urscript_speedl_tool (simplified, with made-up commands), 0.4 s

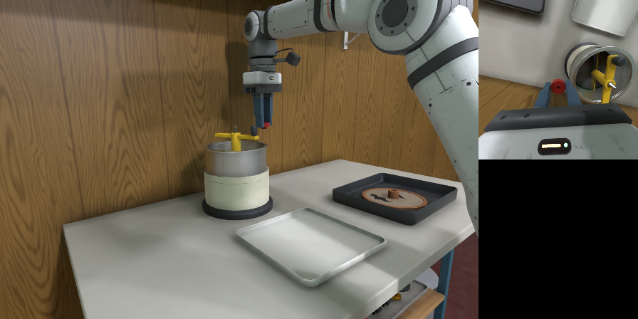R 60 72 738, 1 100 0, -59 0 -81, 29. Camera 262, -1 22 98, 100 3 0

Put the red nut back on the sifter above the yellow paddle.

speedl(in_tool([-0.029, 0.186, -0.072, -0.01, 0.01, -1.21]), a=5)
rq_move(211)
